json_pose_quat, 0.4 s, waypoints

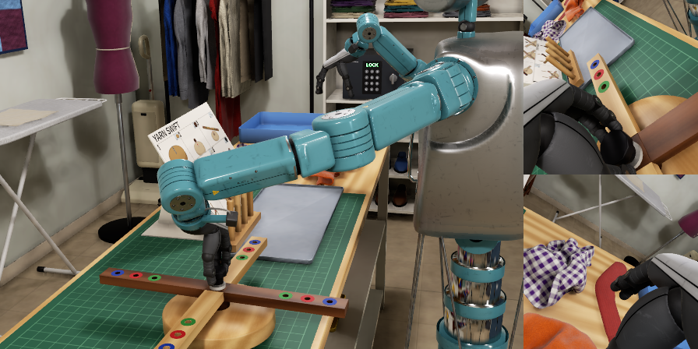R 506 -335 276, 0 0 -100, 98 -20 0, 96, tips 15 -12 123, 21 106 124, 4 106 125. L 371 602 109, -3 2 -100, -25 97 3, 33, tips 15 -24 124, 24 -72 125, 6 -71 125. Base. Camera -201 1489 624, 45 -84 -30, -89 -46 -3
{"right": {"position": [0.506, -0.335, 0.276], "rotation": [0.002, -0.775, -0.631, -0.001], "gripper": 0.096, "thumb": [0.015, -0.012, 0.123], "index": [0.021, 0.106, 0.124], "middle": [0.004, 0.106, 0.125]}, "left": {"position": [0.371, 0.602, 0.109], "rotation": [0.014, 0.128, -0.992, -0.012], "gripper": 0.033, "thumb": [0.015, -0.024, 0.124], "index": [0.024, -0.072, 0.125], "middle": [0.006, -0.071, 0.125]}, "base": [0.000, 0.000, 0.000]}

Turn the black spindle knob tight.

{"right": {"position": [0.504, -0.335, 0.277]}, "left": {"position": [0.370, 0.603, 0.109], "rotation": [0.017, 0.514, -0.857, -0.002], "gripper": 0.042, "thumb": [0.016, -0.018, 0.124], "index": [0.024, -0.076, 0.125], "middle": [0.007, -0.076, 0.125]}}
